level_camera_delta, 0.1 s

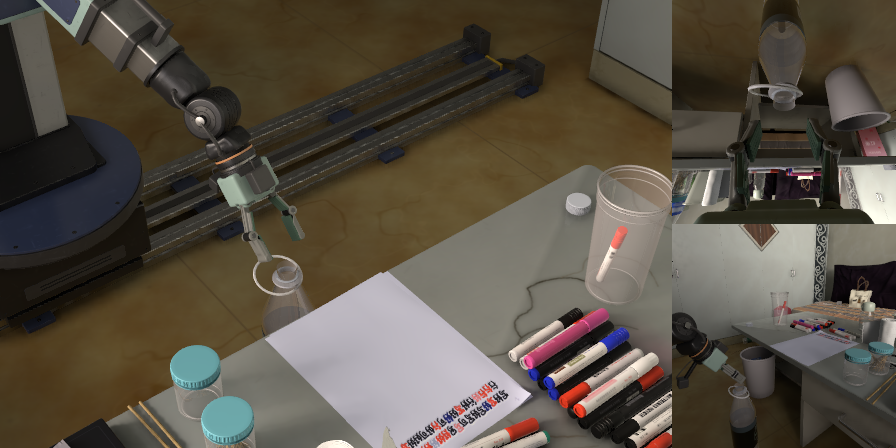R -97 1059 1181, 43 81 -41, 69 0 72, 58. Camera 1446, -1 65 76, 100 1 0

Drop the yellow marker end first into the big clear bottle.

R500465500500500500500
